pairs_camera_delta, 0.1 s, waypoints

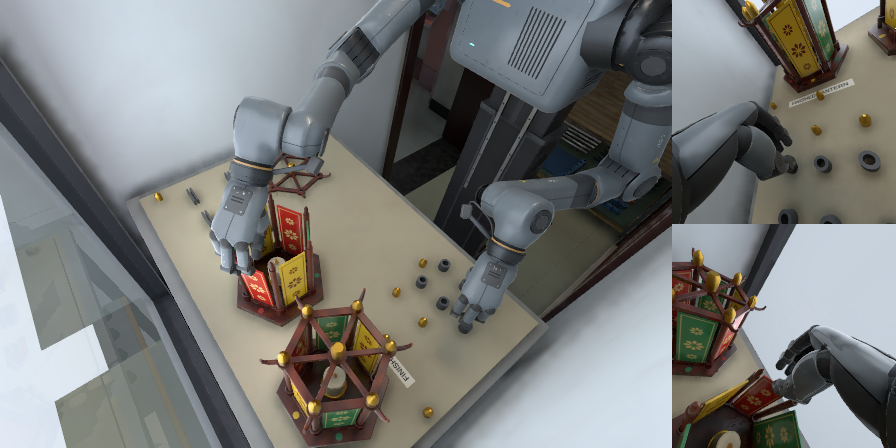R -142 59 601, -5 68 74, -37 67 -64, 14, tips 17 31 124, 25 62 125, 6 62 124, -13 40 66. L 252 165 719, -4 60 80, 47 -70 54, 13, tips 16 -32 123, 25 -62 124, 6 -62 125, -13 -40 66. Base. Camera 748, 4 -61 -79

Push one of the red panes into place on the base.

R: position x=-1 y=+13 z=+18 rotation rx=+0.0 ry=-0.4 rz=-0.5 grip=-1 thumb thumb_x=+0 thumb_y=+0 thumb_z=+0 index index_x=+0 index_y=+0 index_z=+0 middle middle_x=+0 middle_y=+0 middle_z=+0 ring ring_x=+0 ring_y=+0 ring_z=+0 | L: position x=+0 y=+0 z=+0 rotation rx=-0.2 ry=+0.3 rz=-0.1 grip=-1 thumb thumb_x=+0 thumb_y=-1 thumb_z=+0 index index_x=+0 index_y=+0 index_z=+0 middle middle_x=+0 middle_y=-1 middle_z=+0 ring ring_x=+0 ring_y=+0 ring_z=+0 | base forward=+0 left=+0 turn_left=+0.0
